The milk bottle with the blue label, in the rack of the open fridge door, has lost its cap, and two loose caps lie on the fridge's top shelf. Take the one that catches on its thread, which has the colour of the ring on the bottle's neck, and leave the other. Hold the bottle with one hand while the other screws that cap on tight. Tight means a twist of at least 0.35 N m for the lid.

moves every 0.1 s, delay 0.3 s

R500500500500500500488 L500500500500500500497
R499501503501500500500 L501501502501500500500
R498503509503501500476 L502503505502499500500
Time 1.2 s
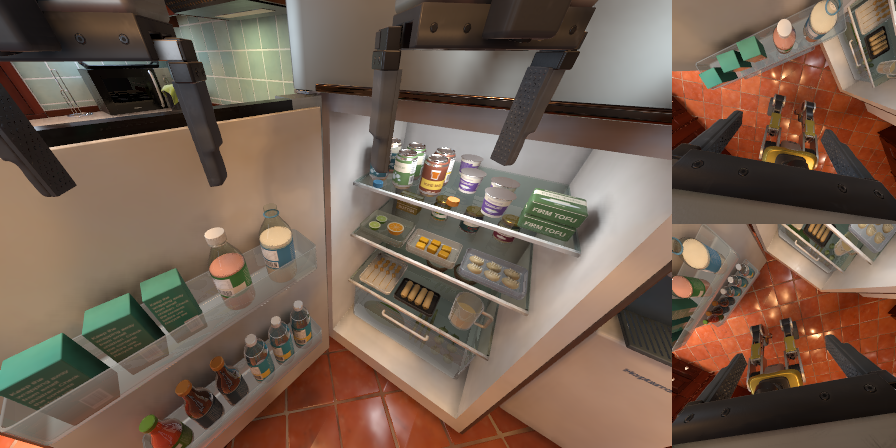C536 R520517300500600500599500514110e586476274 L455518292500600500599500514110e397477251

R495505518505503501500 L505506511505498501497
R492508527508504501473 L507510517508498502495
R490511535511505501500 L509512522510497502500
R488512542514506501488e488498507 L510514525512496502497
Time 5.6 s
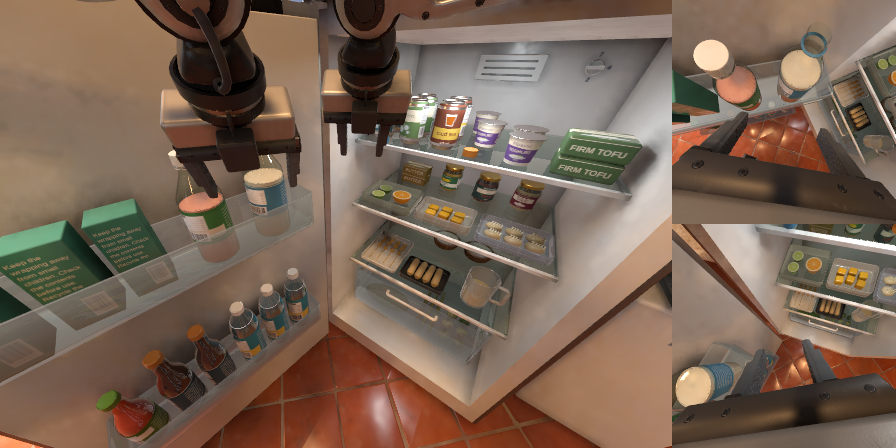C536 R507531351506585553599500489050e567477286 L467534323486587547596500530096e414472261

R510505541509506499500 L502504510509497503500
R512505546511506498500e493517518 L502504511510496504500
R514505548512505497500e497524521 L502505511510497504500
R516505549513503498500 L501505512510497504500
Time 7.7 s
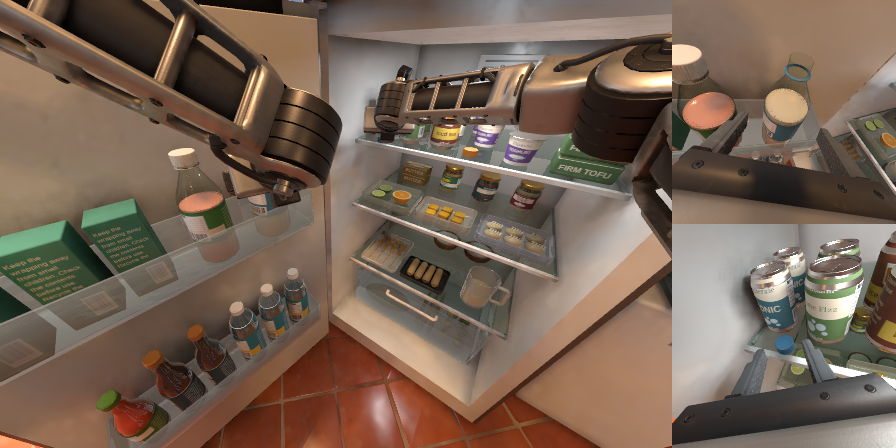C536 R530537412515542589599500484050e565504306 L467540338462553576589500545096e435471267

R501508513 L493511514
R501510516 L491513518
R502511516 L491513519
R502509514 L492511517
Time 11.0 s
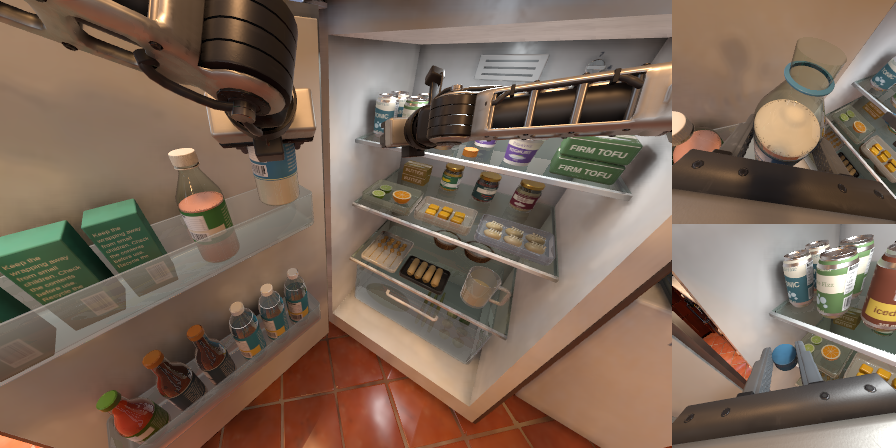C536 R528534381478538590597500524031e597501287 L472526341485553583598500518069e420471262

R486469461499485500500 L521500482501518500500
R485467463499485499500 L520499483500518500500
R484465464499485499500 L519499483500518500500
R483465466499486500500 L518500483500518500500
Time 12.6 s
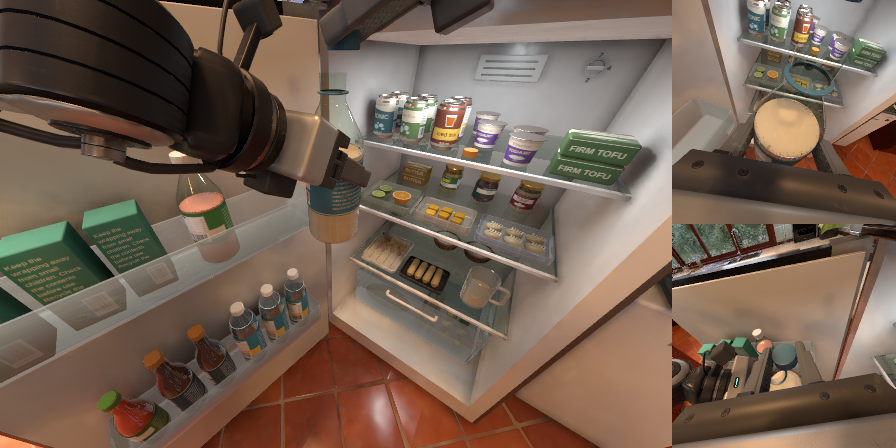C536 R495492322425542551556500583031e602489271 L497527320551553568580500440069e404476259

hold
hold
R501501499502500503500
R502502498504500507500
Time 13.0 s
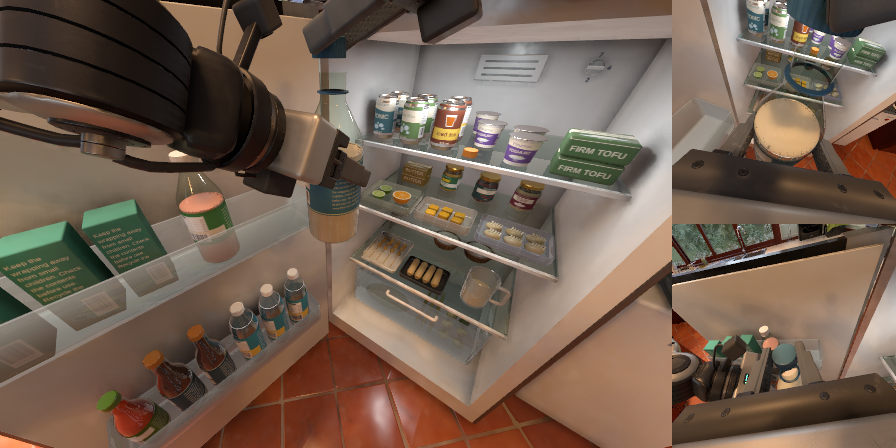C536 R493494319424542549554500584031e602488271 L497527320551553568580500440069e404476259

R504502498507500511500
R505503497508500513500e515520497
R503504496507500510500e512518499
R501504498504500506500
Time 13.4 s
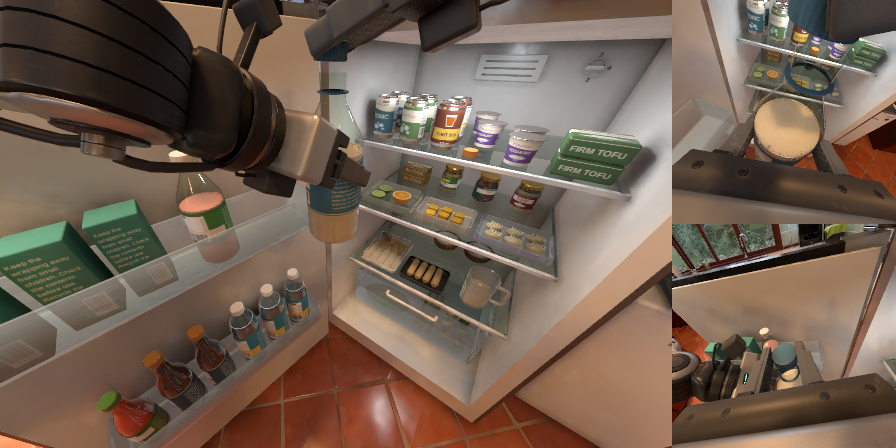C536 R493494319421534551554500584031e605492269 L497527320551553568580500440069e404476259

R499504499
R498503501500500499500
R498503501497500496500
R499504501495500493500
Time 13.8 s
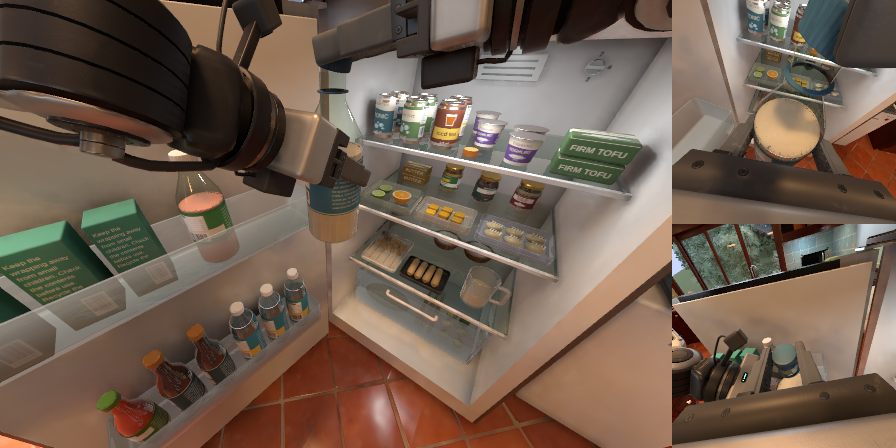C536 R494496318418520553554500584031e608496269 L497526320551553568580500440069e404476258

R499504501494500490500
R499505500494500489500
R499504499495500491500
R500503500496500493500
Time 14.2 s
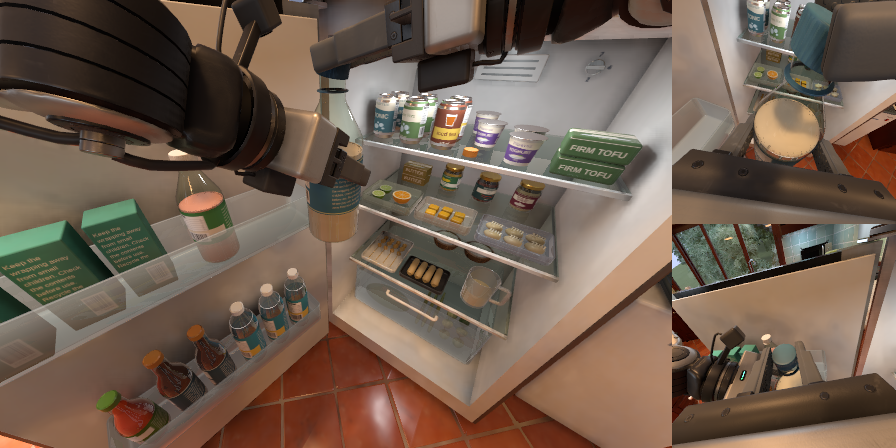C536 R494497318419526552554500584031e607495270 L497526320551553568580500440069e404476258

R500502500
R501502500499500498500
hold
hold
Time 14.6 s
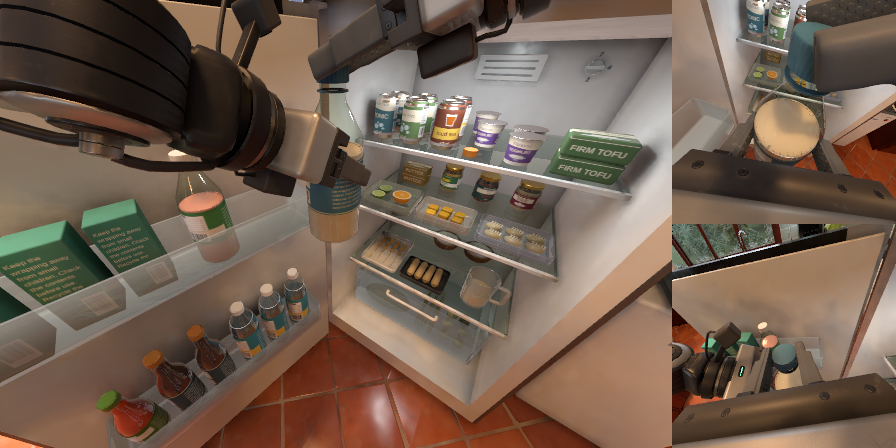C536 R493499318423541549554500584031e604491272 L497526320551553568580499440069e404476259

R500501500499500499514
hold
hold
R500499499
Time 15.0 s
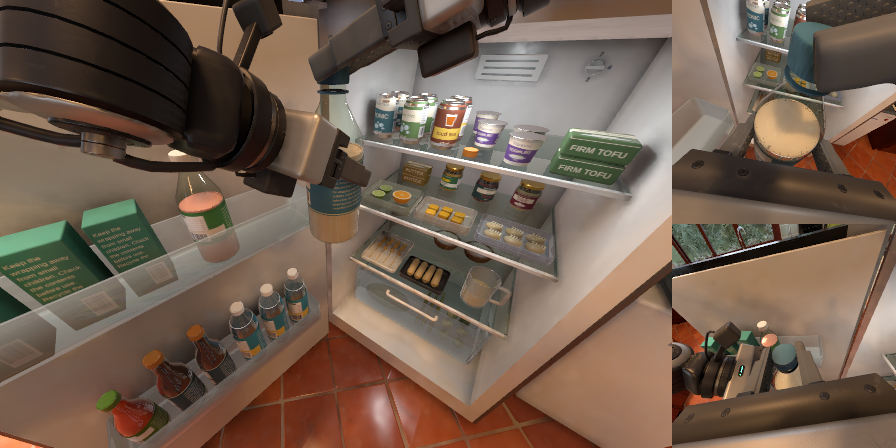C536 R494499318423541549554500584031e604491272 L497527320551553568580500440069e404476259

R500499499500500499507
R500499500500501498500
R500499500499502497500
R500500500496504494500
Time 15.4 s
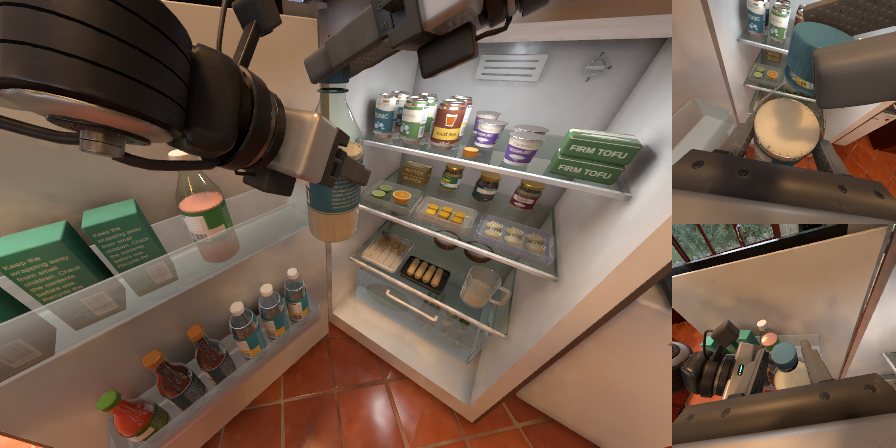C536 R494499318423542549554501584052e603491272 L497526320551553568580500440069e404476258

R500501500493506491500e486482499
R500501500491505488500
R500502500490504486500
R500502500489501485500
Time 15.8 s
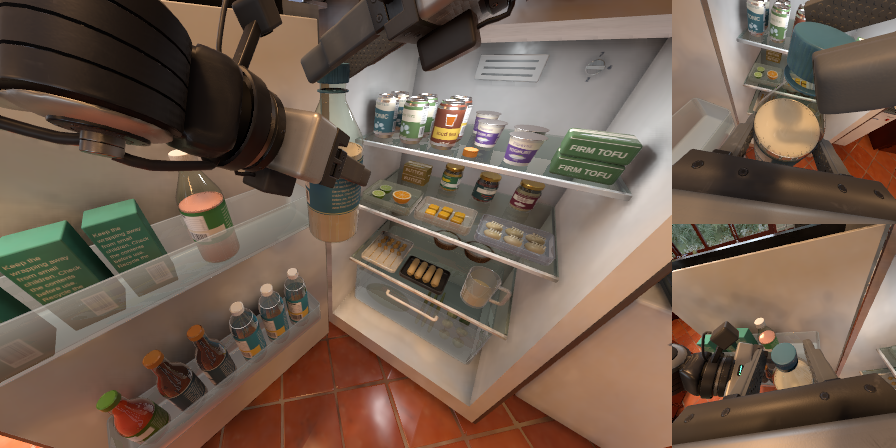C536 R494499318429550550558500582052e600486271 L497526320551553568580500440069e404476258

R500501499489499485500
R501502499489497485500
R501502499490495485500
R500502499490494485500e474490508
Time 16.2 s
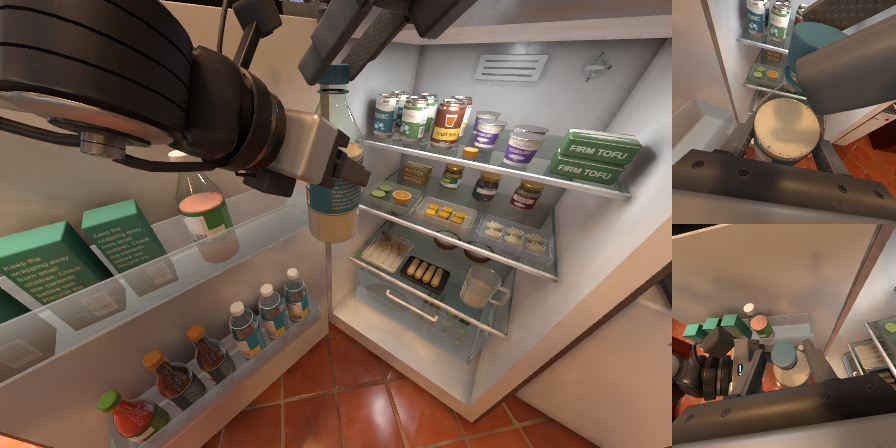C536 R494500318444571543561500579052e590480275 L497527320551553568580500440069e404476259

R500502499490494485500
R501501499491494485500
R502501499491494485500
R501501500491495484500
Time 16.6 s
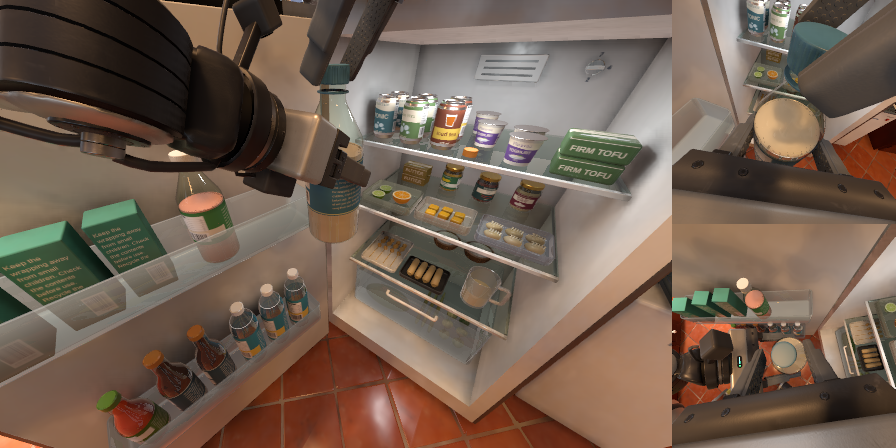C536 R494501318457586529556500583052e582476278 L497527320551553568580500440069e404476259

R501501500492496484500
R501501499492498485500
R502501499493499486500
R501501499495500488500
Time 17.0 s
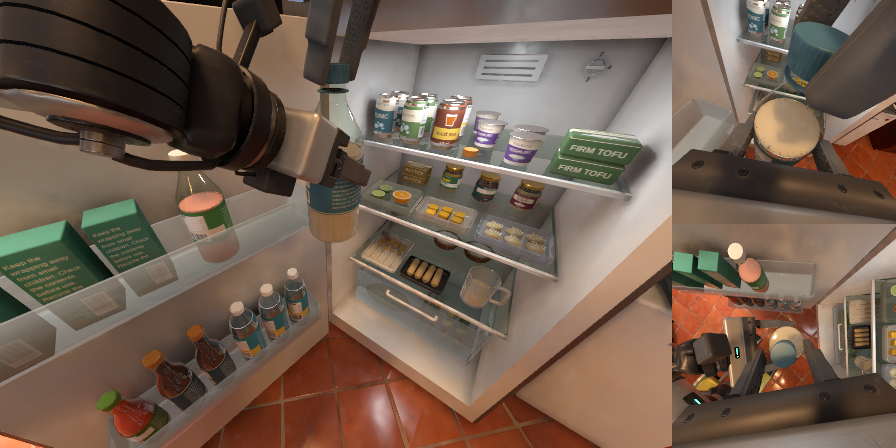C536 R495501318480597511547500588052e565473283 L497526320551553568580500440069e404476258

R501500499497498492500e483498500
R501500500498480496500
R500500500499460499500e499506507
R500501501500451500500
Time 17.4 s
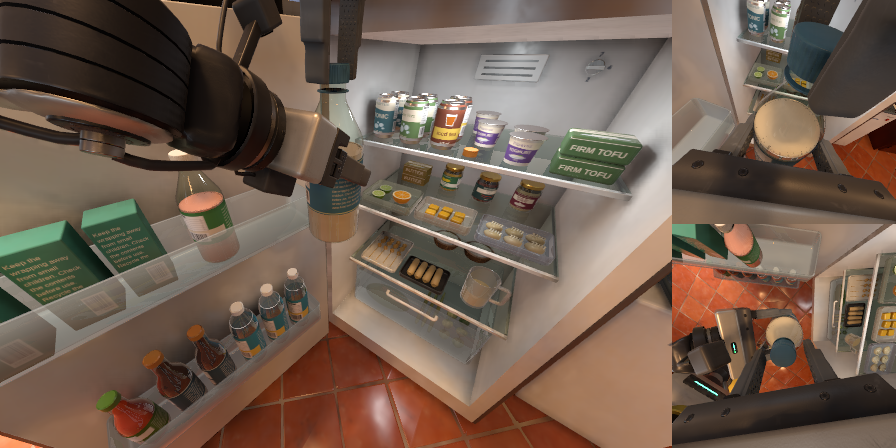C536 R495501317499600501546500589052e555473284 L497526320551553568580500440069e404476258

R500500500500449501500
R500500500500450501500e501508508
R500500500500450500500e500501501
R500499499500449500500e500500500
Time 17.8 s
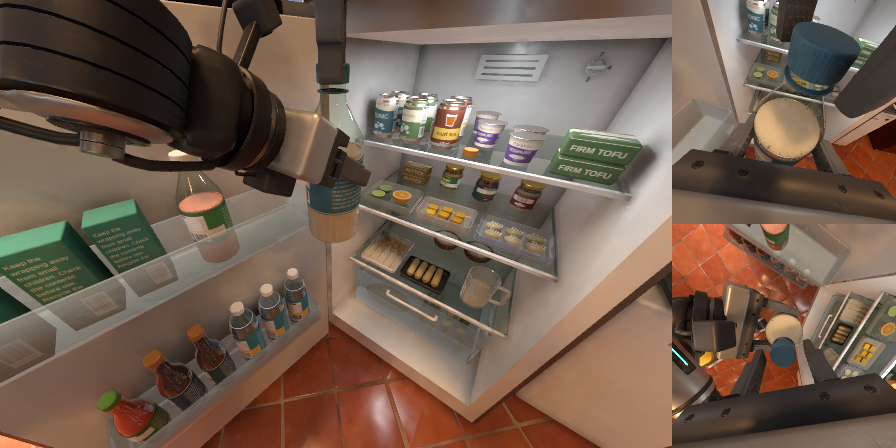C536 R495502317500600500488500599052e554477289 L497526320551553568580500440069e404476259

R500499499500449500500e500499499
R500500500500450500500e500501501
R499500499500450500500e500500500
R500500500500449500500e500500500
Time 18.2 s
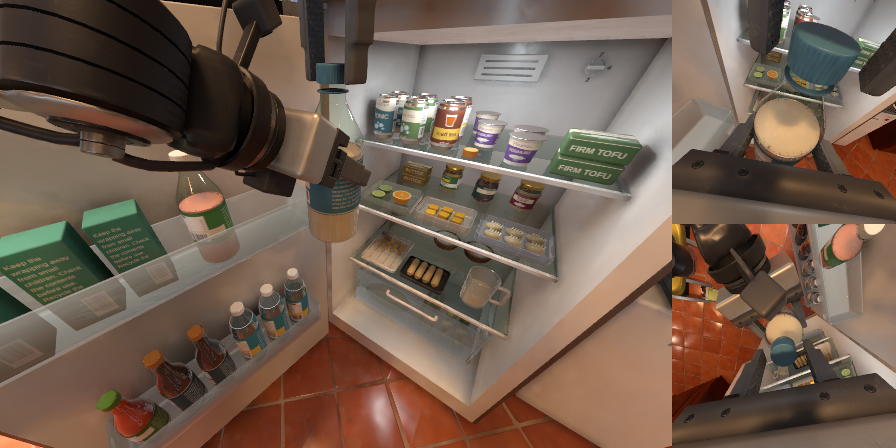C536 R495502317500600499423501563052e554477289 L497526320551553568580500440069e404476259

R500500500500453500500e501499498
R500500500500471500500
R500500499500490500500
hold
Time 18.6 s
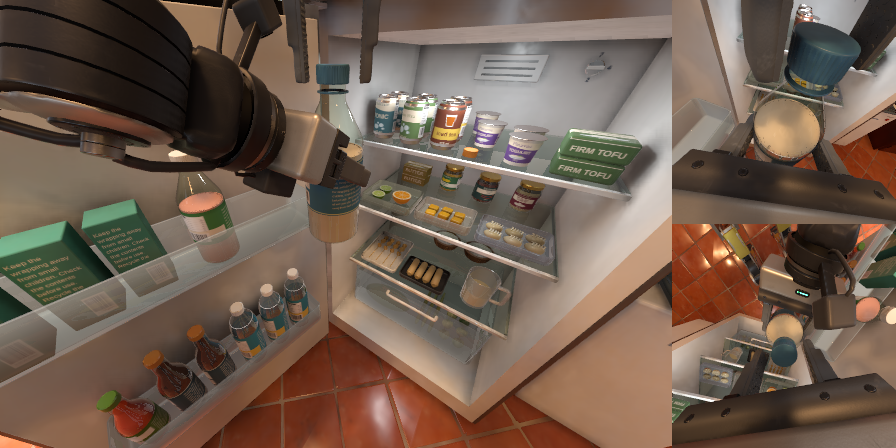C536 R495502317501600500400501493052e554477289 L497527320551553568580500440069e404476259

R500500500500500501466
hold
hold
hold
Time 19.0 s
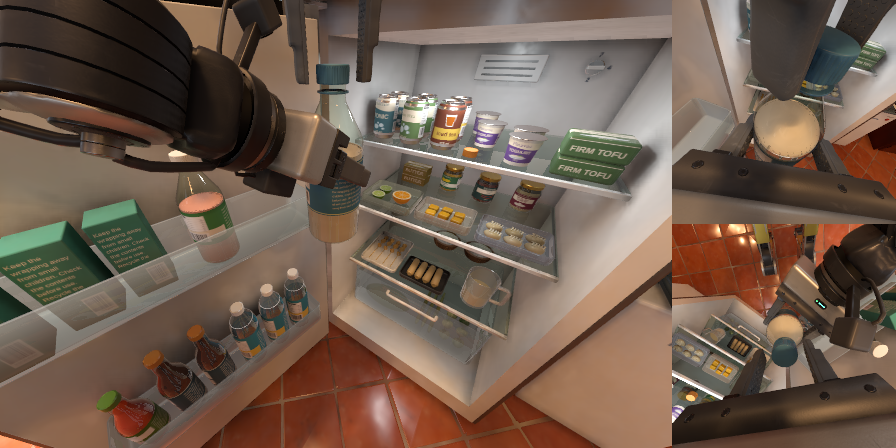C536 R495502317500600500403500476052e554477289 L497527320551553568580500440069e404476259

hold
hold
R500500500500514499500
R500500500500529499500e499493493 L500499500500500499500
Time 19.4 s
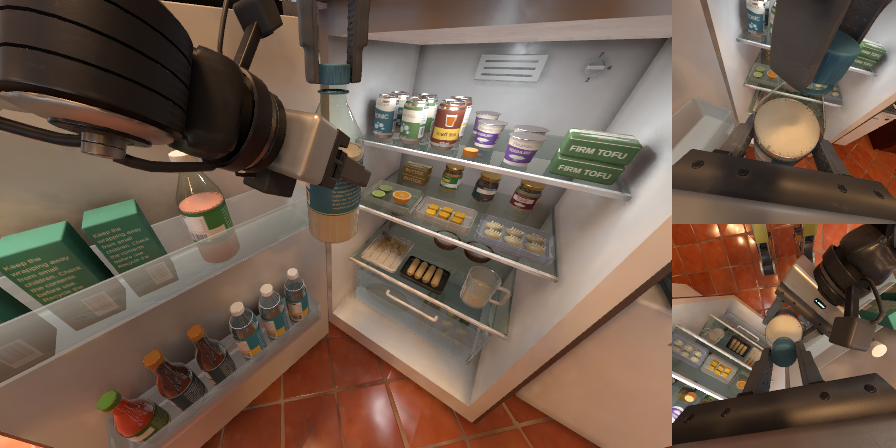C536 R495502317500600500403500476031e555477289 L497527320551553568580500440069e404476259

R500500500500540500500
R500500499500547500500e499491489
R500500499500550499500
R500499499501550499500
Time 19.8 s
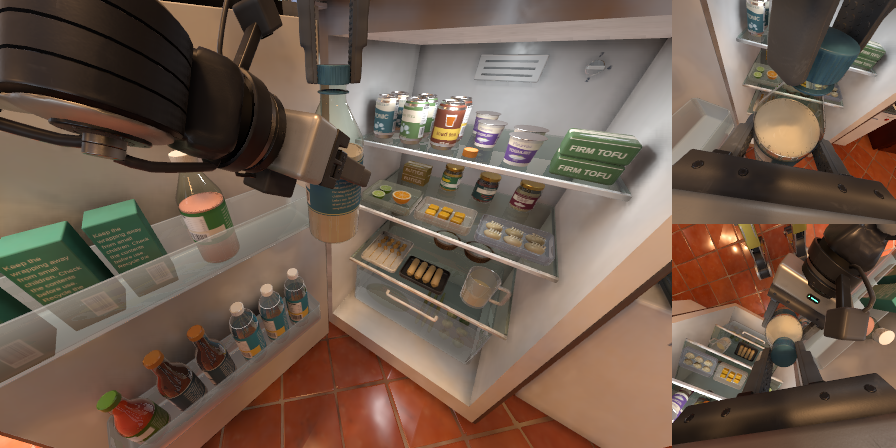C536 R495502317500600500400500505031e554475287 L497527320551553568580500439069e404476259

R500500500501550500500e498490489
R501500500500551500500
R500500499500551499500e496491488
R500500500500551499500 L499499499
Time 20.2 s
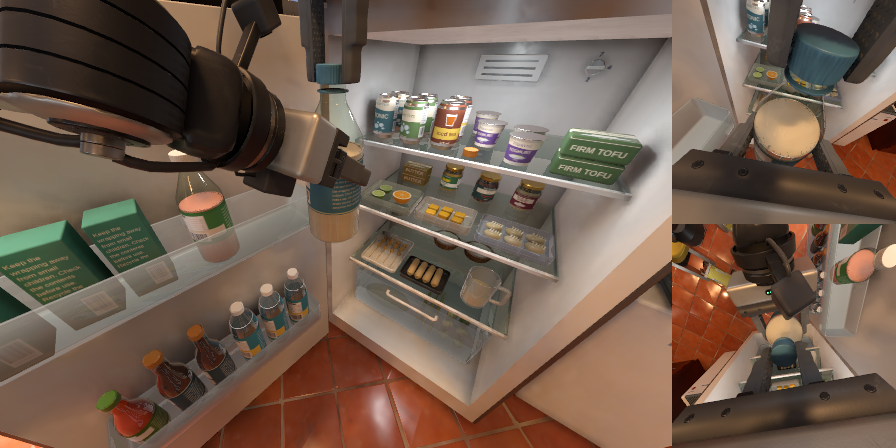C536 R495502317500600500430500571031e554471283 L497526320552552568580500439069e404476259

R500500499500550499500e498497495
R501500500500550500500e501500500
R501500500501551499500
R501500500500551499500e499500500
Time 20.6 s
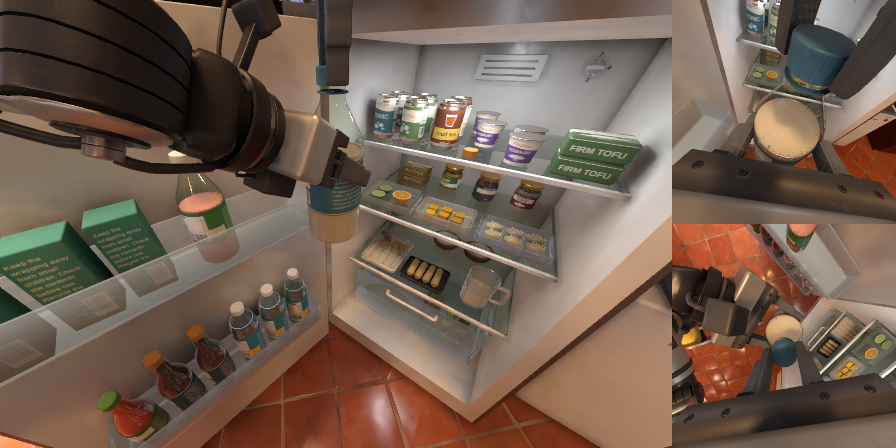C536 R495502317500600499500501600031e552469279 L497527320552553568580500440069e404476259

R500500500500551499500e501503503
R501500501500551499500
R501500500500551499500e500499499
R501500499500550499500e501500501
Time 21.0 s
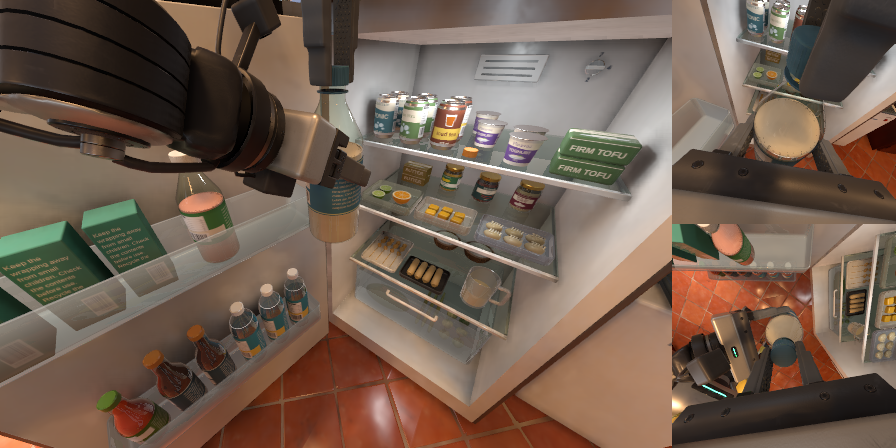C536 R495502317500600500569501572031e553469279 L497527320552553567580500440069e404476259

R501501500500550499500e500501501
R501500500500551499500e500501500
R501500500500551499500e499501500
R501500500500551499500
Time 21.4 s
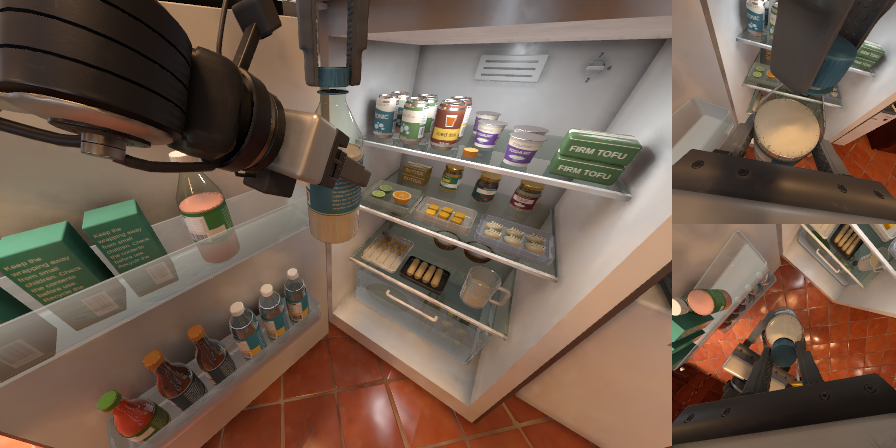C536 R495502317500600500599500514031e553469279 L497527320551553567580500439069e404476259

R501500500500551499500e499500500
R501499500500551499500e501501503
R501500500500551499500
R501500500500549499500
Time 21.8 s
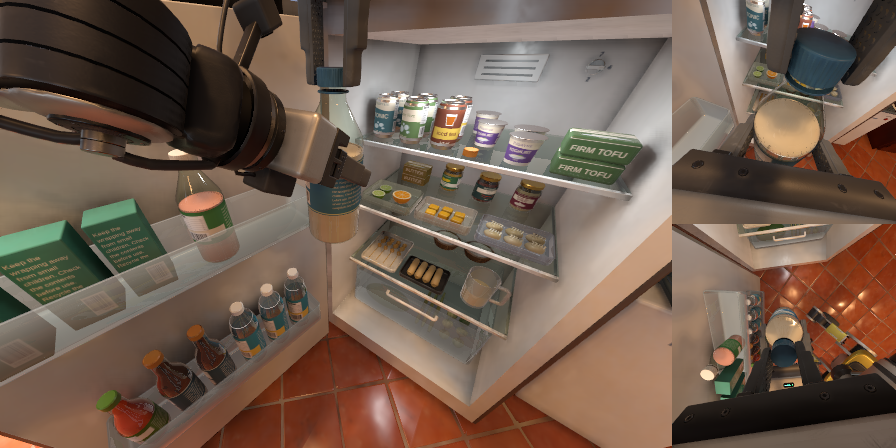C536 R495502317500600500575500433031e553468279 L497526320551553567580500439069e404476259

R500499500500540499500e498498496
R500499500500529500500e500501502
R500500500500517500500
hold
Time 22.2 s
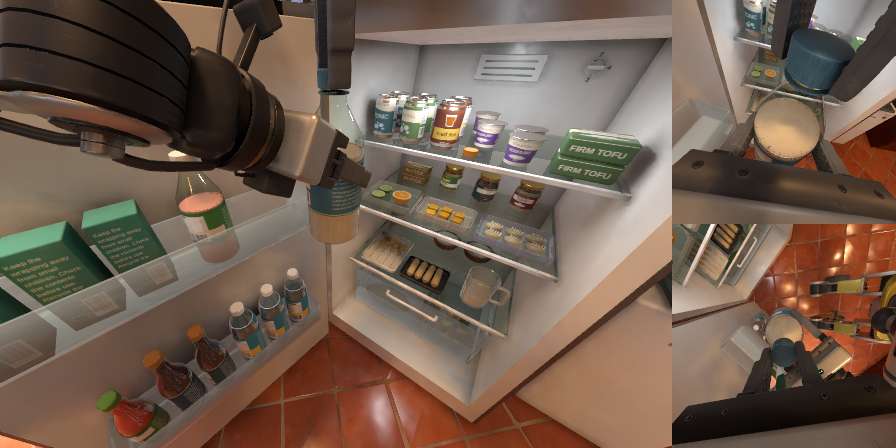C536 R495503317500600500514500401031e552468278 L497527319553553566578500438069e403477259

R500499500500505500500
hold
R500499500500504500517
hold
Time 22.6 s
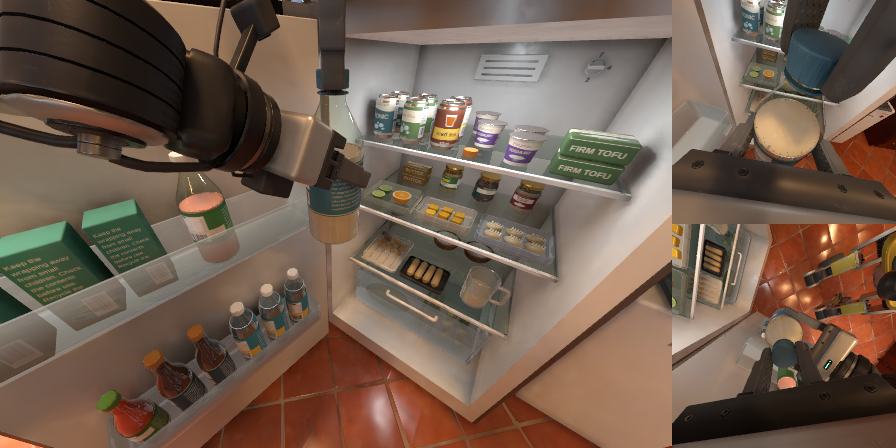C536 R495503317501600499497500400031e552468279 L497527319554553566577499437069e403477259

hold
hold
R500500500500501500510
R500498500
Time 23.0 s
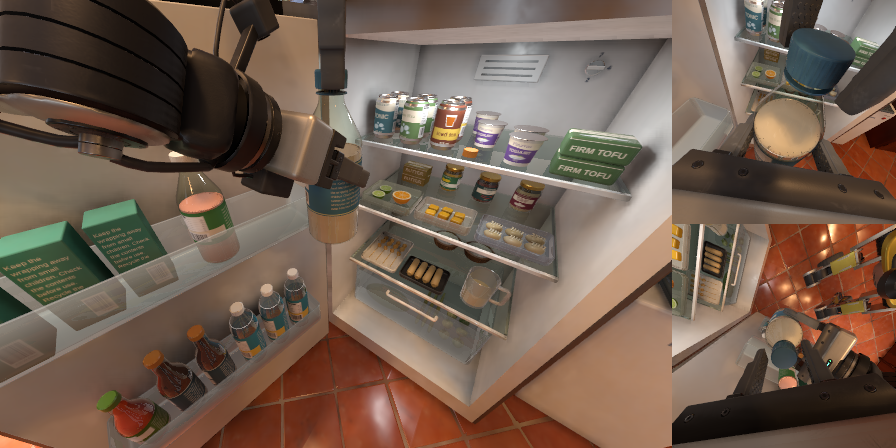C536 R495502317500600499494499400048e552468278 L497527320551553568580500440069e404476259

R500495500500501500514
R503491499500500500500
R507486499500499501508 L499499501500499500500
R514482498499499501500 L496498504500496500500
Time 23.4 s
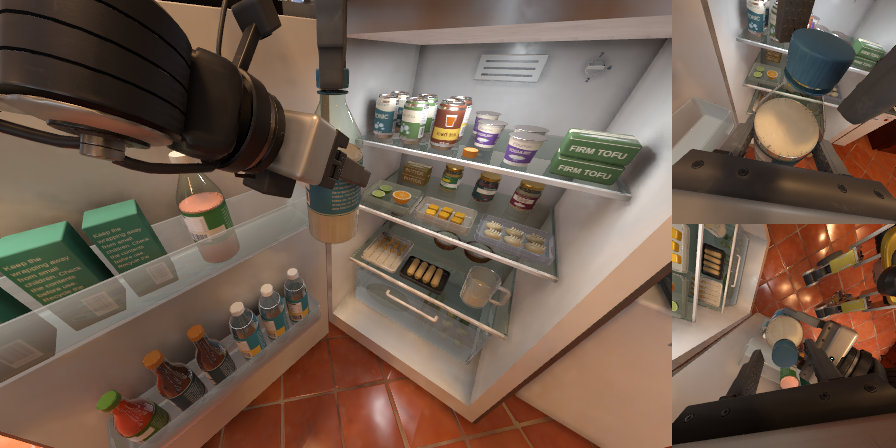C536 R495502317500600499493499400071e552468278 L497527320551553568580500440069e404476259

R519481497498499501500 L493498506501492500500
R520485497498498501500 L490498509501488500500
R519491498498499501500 L487499512500486500500
R513495499 L483498515500484500500
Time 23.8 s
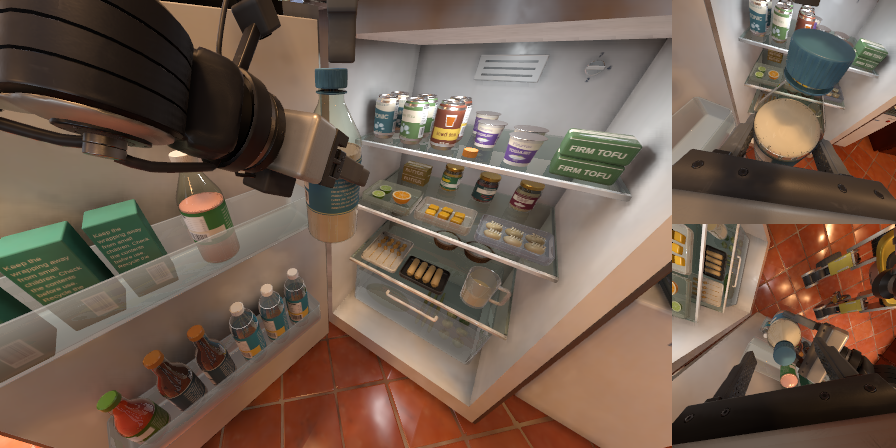C536 R500495317499600498494498400080e554468277 L495526321548553570582500443069e405476259

R505498499499499500500 L481498515500482500500
R501499499 L481497516500482500500e515492500
L481498516500482500500e516493501
L480498517501482499500e515496503
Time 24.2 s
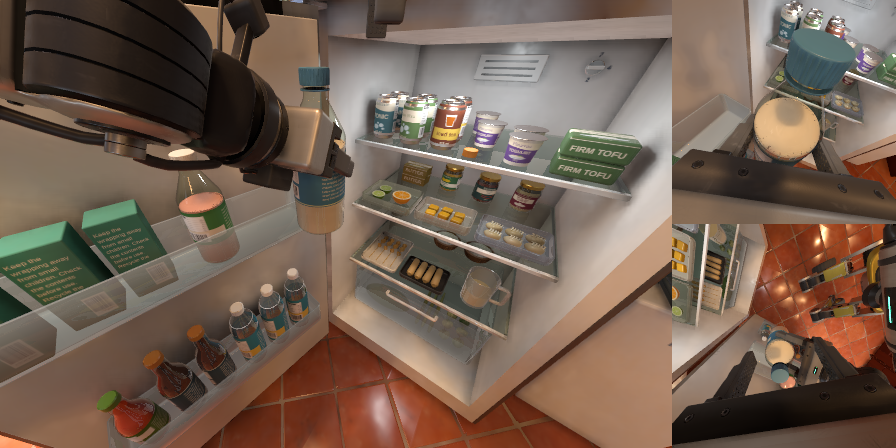C536 R506492316498600496495496400080e558468277 L489526327531553579593500463069e409474259

R500500500 L480498517501482500500e515497504
L479498517500482500500e515497505
L478499517500482500500e515498506
L477499518500482500500e514500507
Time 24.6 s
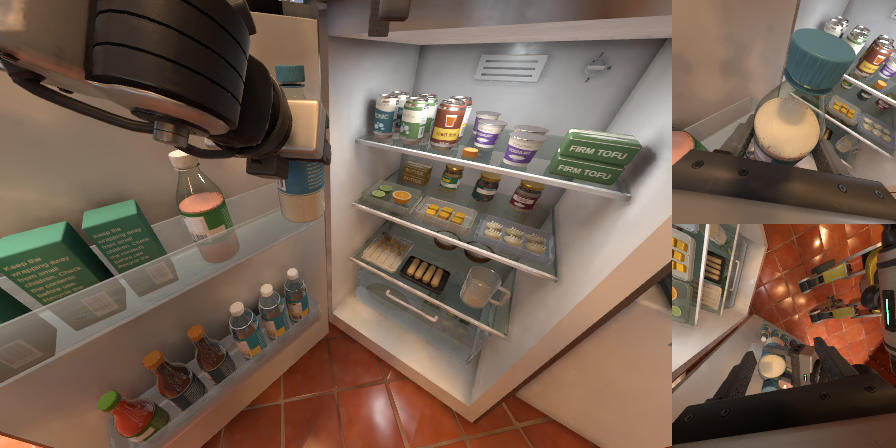C536 R507491316498600496496496400080e558468277 L481526334508553585600500490069e415471260

L477499518500482500500e514501508
L477500518501483500500e513503509
L478504517501484500500e512504511
L483511514500487500500e511506512
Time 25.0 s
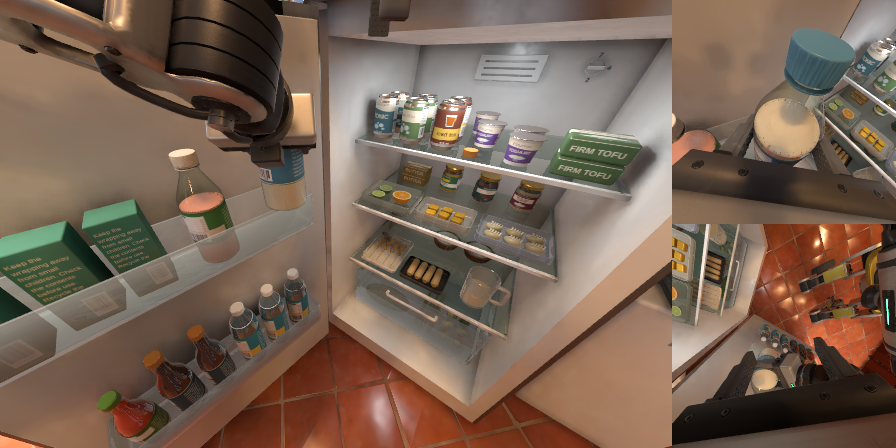C536 R507491316498600496496496400080e558468277 L471526342485553583598500518069e421471264

L488519510500491500500e510508513
L493527505500495500500e507509513
L497532502e506510513
L499531500
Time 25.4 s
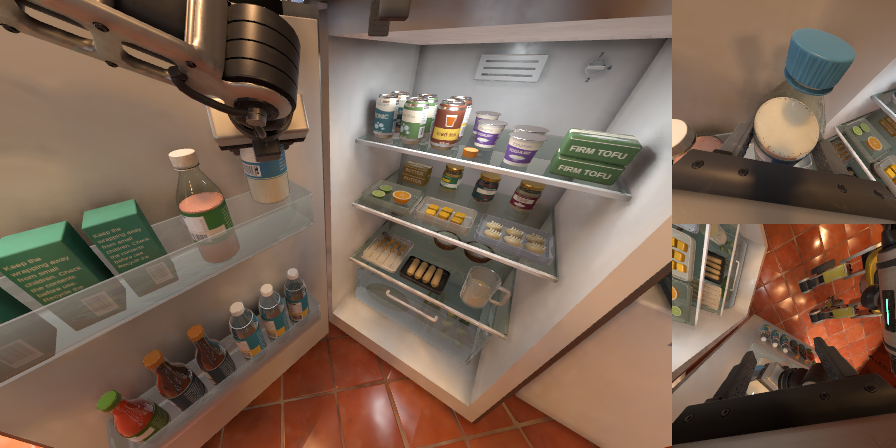C536 R507491316498600496496496400080e558468277 L462530349467553578592500539069e426474269

L501526499
L501519499
L500512499
L500506499
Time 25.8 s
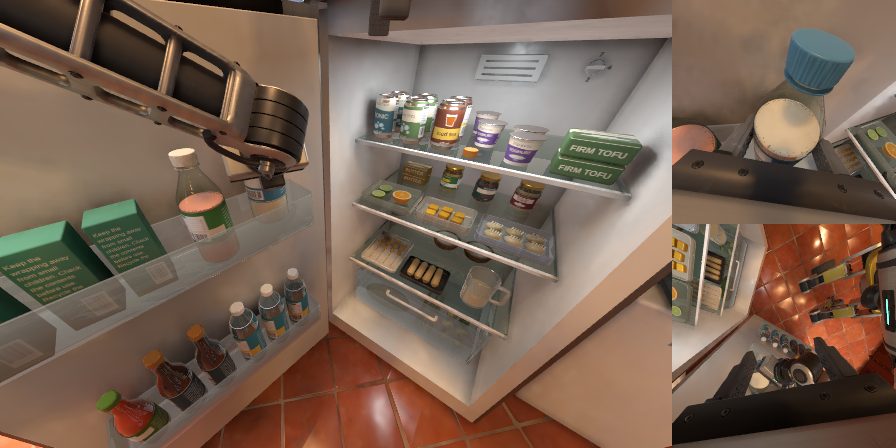C536 R507491316498600496496496400080e558468277 L461543351464553577591500542069e429478274

L500502500
L500500500
hold
hold
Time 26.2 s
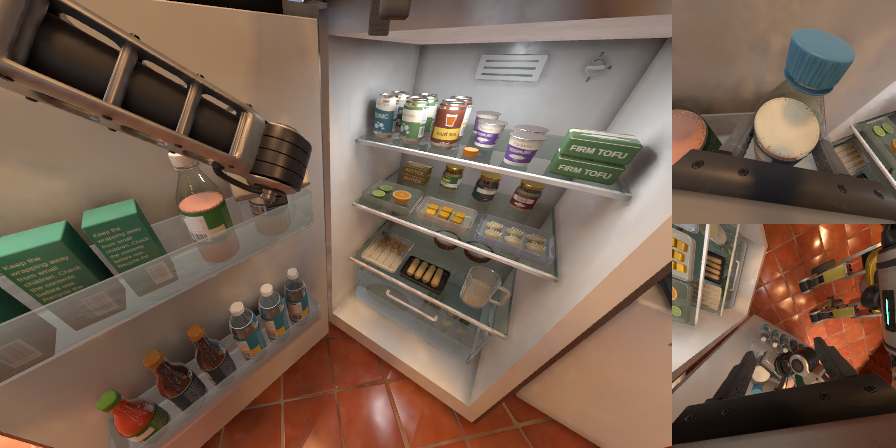C536 R507491316498600496496496400080e558468277 L461549351465553577591500542069e429480276

L500500500500500500527
hold
L500501499
hold
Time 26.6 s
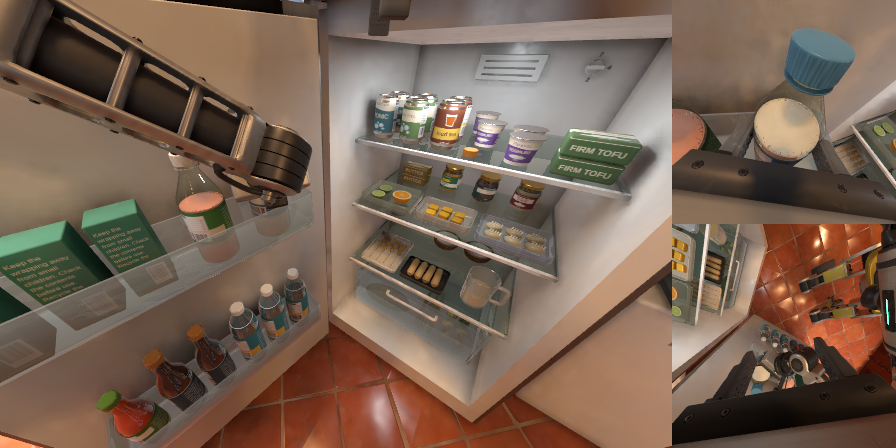C536 R507491316498600496496496400080e558468277 L461548351465553577591500542072e429480276

hold
hold
L502497496
L505493489
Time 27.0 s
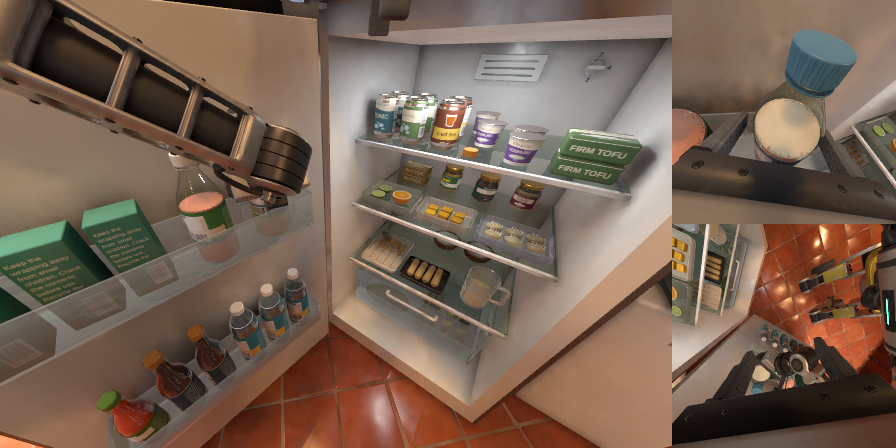C536 R507491316498600496496496400080e558468277 L461549351465553577591500542096e429480276

L509487481
L513481474
L514479469
L514479469
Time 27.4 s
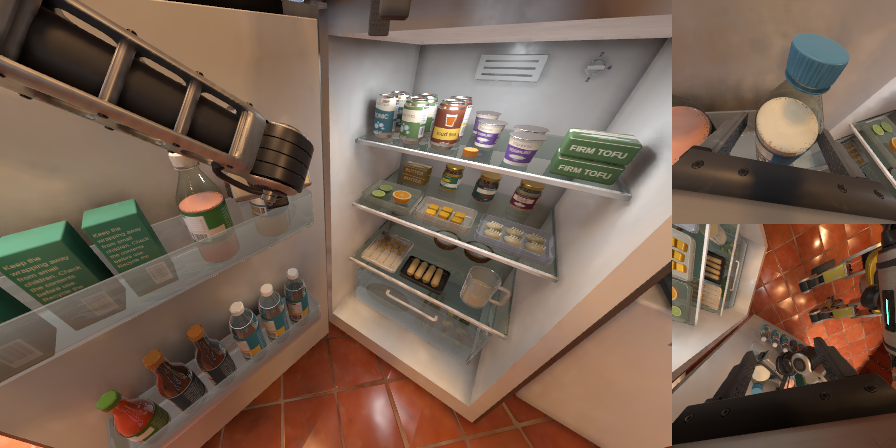C536 R507491316498600496496496400080e558468277 L462547347465553577591500542096e429478274

L512482474
L509487482e506490488
L505493490
hold
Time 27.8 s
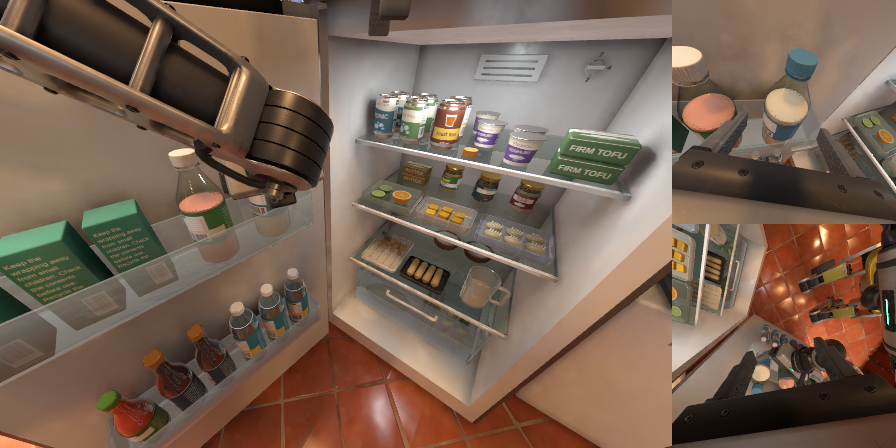C536 R507491316498600496496496400080e558468277 L468537334465553577591500542096e431471267

L500500499
hold
hold
hold
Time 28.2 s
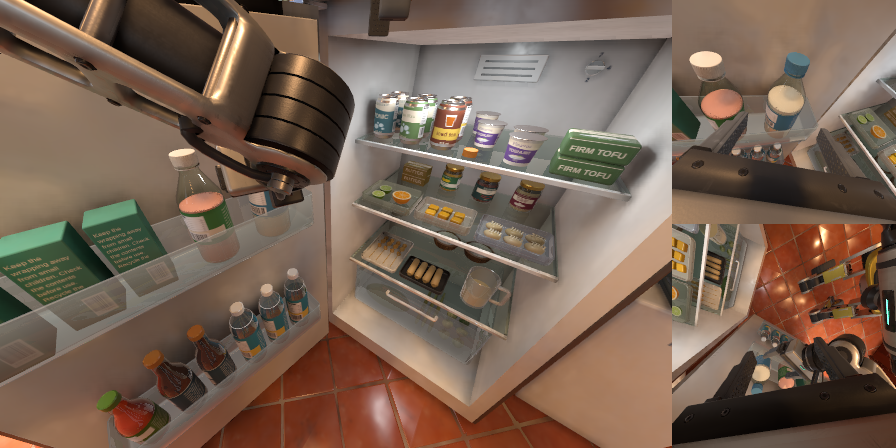C536 R507491316498600496496496400080e558468277 L470535330465553577591500542096e432470265

hold
hold
hold
hold
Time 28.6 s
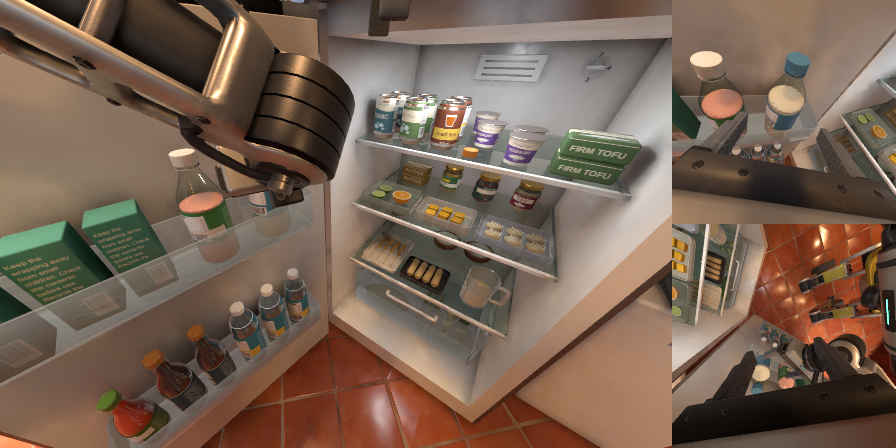C536 R507491316498600496496496400080e558468277 L470535330465553577591500542096e432470265

hold
hold
hold
hold
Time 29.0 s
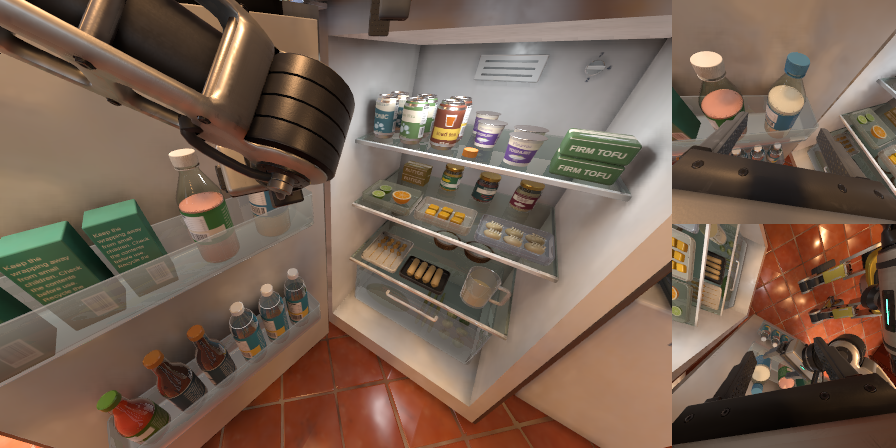C536 R507491316498600496496496400080e558468277 L470535330465553577591500542096e432470265

done
